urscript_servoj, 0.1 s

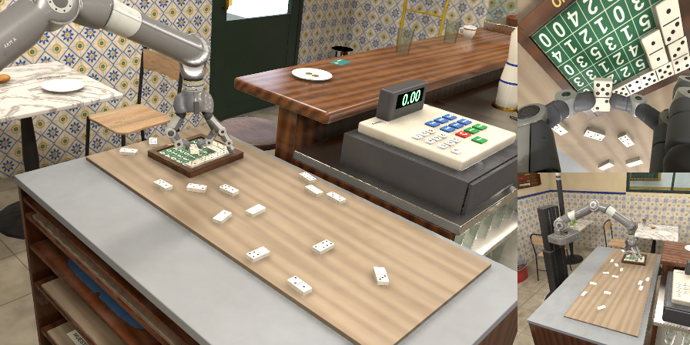R joints -29 58 -28 64 2 75 -1, 744 161 73, 1 -5 -100, 96 -29 2, 18, tips 0 -23 158, 30 109 170, 0 18 160, -30 105 171. Torso joints 827. Base. Camera 80 -1200 738, 49 75 -44, 85 -52 7
servoj([-0.5035, 1.0116, -0.4850, 1.1112, 0.0272, 1.3113, -0.0206])
rq_move(226)
set_thumb([0.000, -0.023, 0.158])
set_index([0.030, 0.109, 0.170])
set_middle([0.000, 0.018, 0.160])
set_ring([-0.030, 0.105, 0.171])
set_torso([0.827])
set_base([0.000, 0.000, 0.0000])

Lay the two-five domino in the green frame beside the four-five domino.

servoj([-0.5297, 1.0981, -0.5911, 0.9805, 0.0835, 1.3933, 0.3821])
rq_move(250)
set_thumb([0.000, -0.021, 0.157])
set_index([0.030, 0.114, 0.166])
set_middle([0.000, 0.014, 0.158])
set_base([0.000, 0.000, -0.0001])
